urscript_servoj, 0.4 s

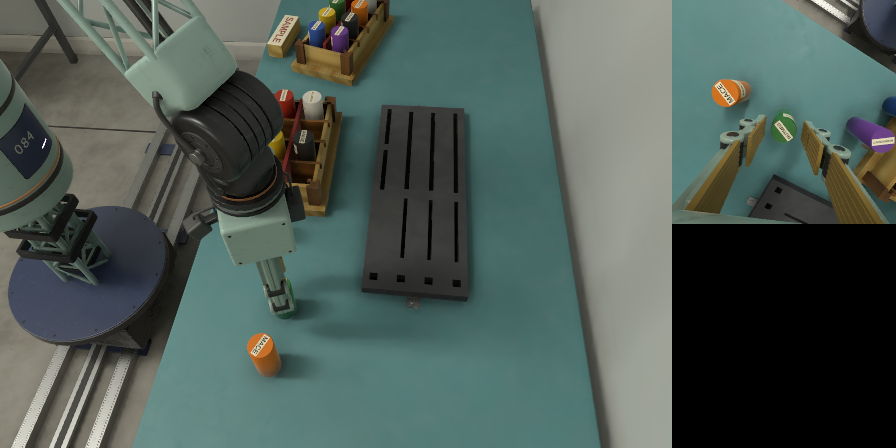R joints 23 46 96 0 37 -46, 784 -323 74, 0 0 -100, -38 92 0, 59. Torso joints 155. Camera 968 -684 775, -13 56 -82, 99 14 -5
servoj([0.4053, 0.8095, 1.6839, 0.0036, 0.6513, -0.7988])
rq_move(170)
set_torso([0.155])

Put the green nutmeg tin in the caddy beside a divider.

servoj([0.4054, 0.8169, 1.6884, 0.0039, 0.6364, -0.7986])
